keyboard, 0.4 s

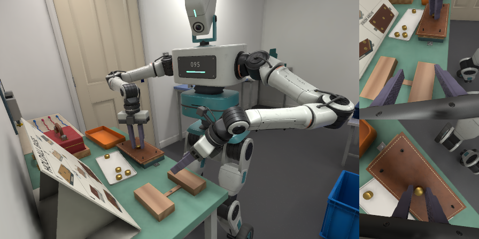R -223 415 814, 0 100 0, 99 0 -16, 31. L -21 379 588, -62 71 35, 49 0 87, 76. Base. Camera 1281, -2 34 94, 100 7 0

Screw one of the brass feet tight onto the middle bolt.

R> q18 x31
